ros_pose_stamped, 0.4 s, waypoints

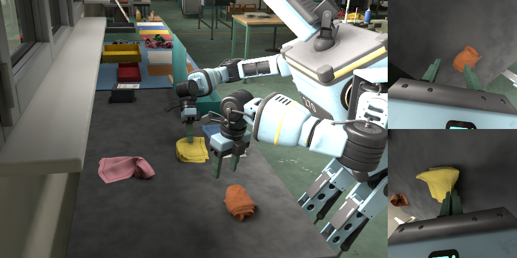R 542 -177 41, 1 49 -87, 0 -87 -49, 3. L 524 291 160, 8 -15 -99, -87 -49 0, 55. Base. Camera 792 1245 710, -17 -90 -40, -98 18 2
right_pose: {position: {x: 0.5420, y: -0.1767, z: 0.0411}, orientation: {x: -0.968, y: 0.001, z: -0.006, w: 0.252}}
right_gripper: {position: 0.0030}
left_pose: {position: {x: 0.5240, y: 0.2905, z: 0.1602}, orientation: {x: 0.859, y: -0.504, z: 0.073, w: 0.043}}
left_gripper: {position: 0.0552}
base: {forward: 0.0000, left: 0.0000, turn_left: 0.000}

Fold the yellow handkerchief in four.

right_pose: {position: {x: 0.5416, y: -0.1908, z: 0.0303}, orientation: {x: -0.956, y: 0.001, z: -0.006, w: 0.293}}
right_gripper: {position: 0.0002}
left_pose: {position: {x: 0.5240, y: 0.2908, z: 0.1602}, orientation: {x: 0.860, y: -0.504, z: 0.073, w: 0.043}}
base: {forward: 0.0000, left: -0.0002, turn_left: 0.000}
